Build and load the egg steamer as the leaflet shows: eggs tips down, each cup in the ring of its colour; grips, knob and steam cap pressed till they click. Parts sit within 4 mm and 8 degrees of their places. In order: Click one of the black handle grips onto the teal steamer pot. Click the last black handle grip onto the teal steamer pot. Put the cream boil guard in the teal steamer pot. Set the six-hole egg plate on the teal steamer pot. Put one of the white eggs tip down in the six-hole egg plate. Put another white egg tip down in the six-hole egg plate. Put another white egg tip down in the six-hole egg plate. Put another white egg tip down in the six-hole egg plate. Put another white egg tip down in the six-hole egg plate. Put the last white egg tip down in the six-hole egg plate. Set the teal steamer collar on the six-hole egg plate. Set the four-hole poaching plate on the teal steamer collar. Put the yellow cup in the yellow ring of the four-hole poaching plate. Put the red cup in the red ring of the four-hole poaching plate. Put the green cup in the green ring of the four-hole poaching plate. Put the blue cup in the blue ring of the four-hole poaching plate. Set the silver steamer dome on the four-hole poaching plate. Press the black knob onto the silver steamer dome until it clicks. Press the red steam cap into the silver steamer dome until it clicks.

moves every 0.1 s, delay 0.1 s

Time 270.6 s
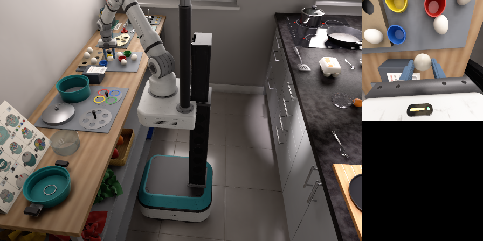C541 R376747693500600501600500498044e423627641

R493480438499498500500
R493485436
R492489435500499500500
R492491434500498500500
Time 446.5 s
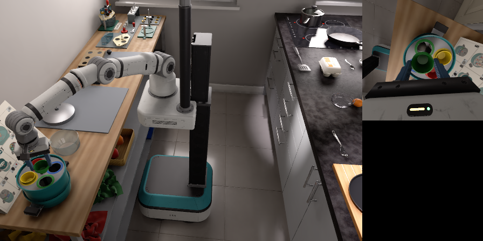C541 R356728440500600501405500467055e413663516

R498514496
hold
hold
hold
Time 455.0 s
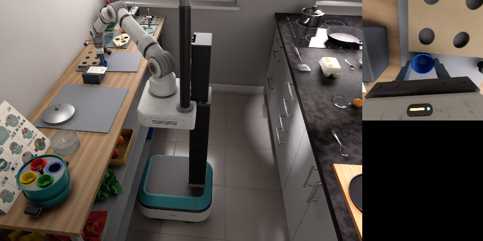C541 R357768713500600500486500599056e409656657

R500465486500499500500
R500458474
R500459460500499500500
R500465449
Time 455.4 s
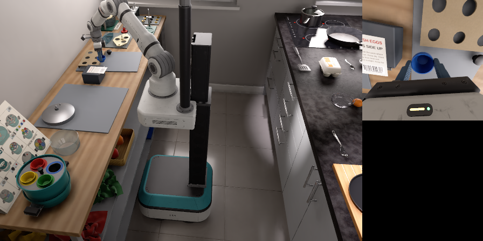C541 R357751702500600501485499599056e412641647

R500472442500499500500
R500478440
R501482438499499500500
R501484438499498500500
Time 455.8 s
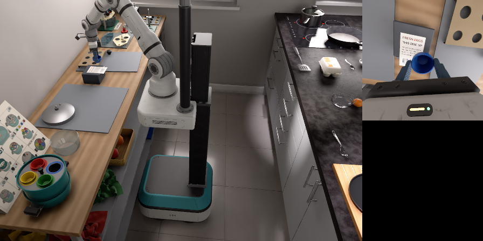C541 R358741676500600501484499599056e416626631

R500486437
R500488436
R500490436499498499500
R500491437
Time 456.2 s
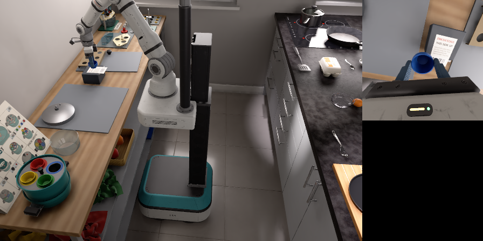C541 R358736652500600501482499598056e419618619

R500492437500498500500
R500492436
R500493436499499500500
R499494436499498500500
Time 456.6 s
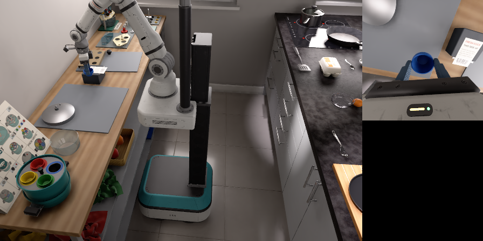C541 R358733624500600501480499598056e424612605

R499495436
R499495436500499500500
R499495436499498500500
R499496436499498500500
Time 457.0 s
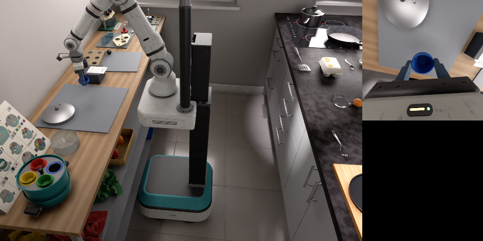C541 R358730596500600501477499597056e427609593

R499497436
R499497435499499500500
R499497435499498500500
R499497436499498500500
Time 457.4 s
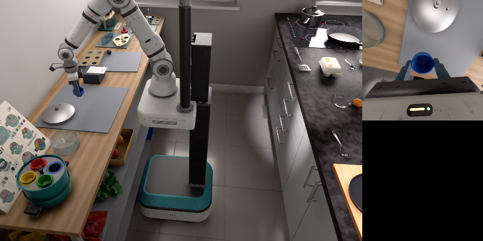C541 R359729568500600501475499597056e427609583

R499498435500498500500
R498499435
R498499435499499500500
R499499435499498500500
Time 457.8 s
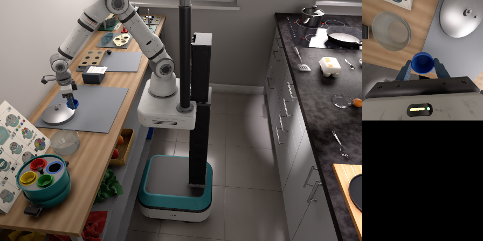C541 R359728540500600501473499596056e426612571

R499500435499498500500
R499501434
R498501435499499500500
R499501435499498500500
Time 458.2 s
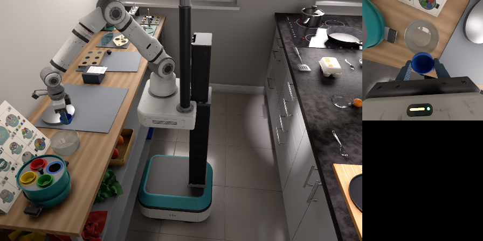C541 R359728512500600501471499596056e422617558

R499501435
R499502435500499500500
R499503436500499500500
R499505437
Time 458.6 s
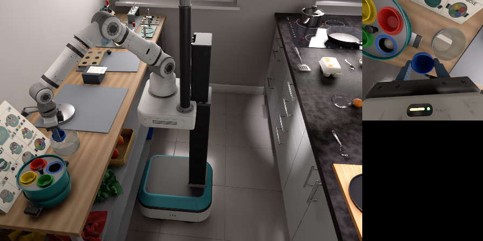C541 R359728483501600501468499595056e419627543

R499506443499499501500
R500507451
R500509465499499500500
R500509478
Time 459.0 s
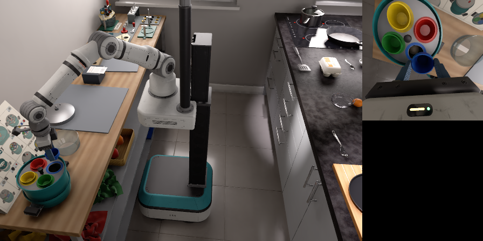C541 R359732459500600501467499594056e416644526

R499506490
hold
hold
hold
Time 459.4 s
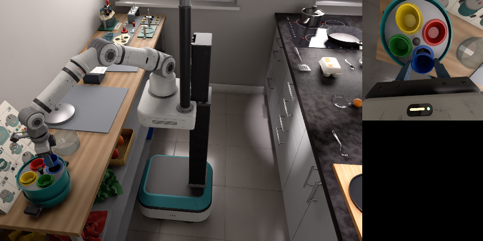C541 R359733456500600501467500594056e415647524

hold
hold
R500506501
R499514501499500500500
R499520501
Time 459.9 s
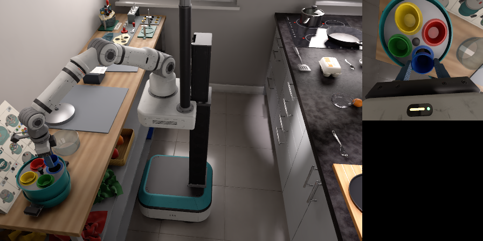C541 R359735456500600500467500594056e415647524

R499521500
R500518500
R500512500
R501505501
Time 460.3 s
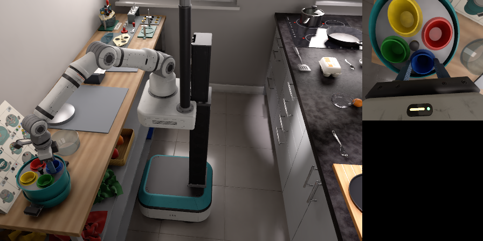C541 R359744456501600500467501594056e414650523

hold
R500500500
hold
R500500500500500500510
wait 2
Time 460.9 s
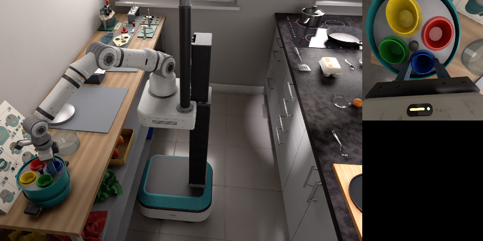C541 R359744456500600499467501594056e413650523

hold
R500498500
R500492500
R500485500
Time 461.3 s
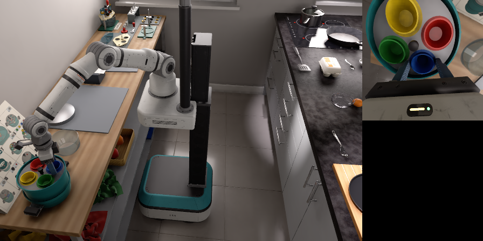C541 R359744456501600500467501594066e413650523

R500488500
hold
hold
R497495508500500500466
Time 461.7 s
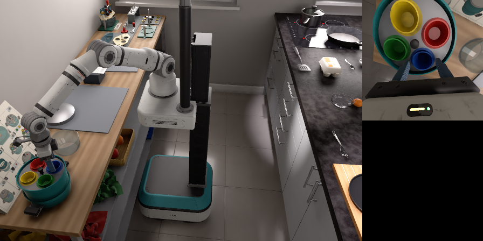C541 R359740456500600499467501594066e414649524

R494489519
R489488535
R485492549
R482497558
